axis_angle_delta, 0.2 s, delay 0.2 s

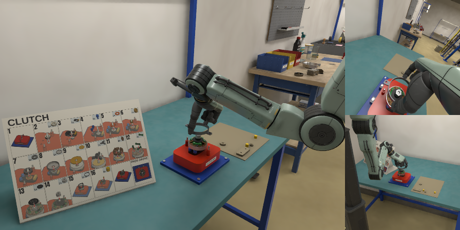R 538 181 164, 23 9 -97, 37 -93 0, 50, tips 20 9 149, 20 101 148, 8 54 75, -14 52 68. Base. Camera -202 694 587, 81 -44 -39, -46 -89 3

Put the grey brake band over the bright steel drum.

position: 0.0 -0.2 -0.5; gripper: 3.5; thumb: 0.0 1.5 -0.1; index: 0.0 -1.4 -0.1; middle: 0.0 0.0 0.0; ring: 0.0 0.0 0.0
base: 0.0 0.0 0.0
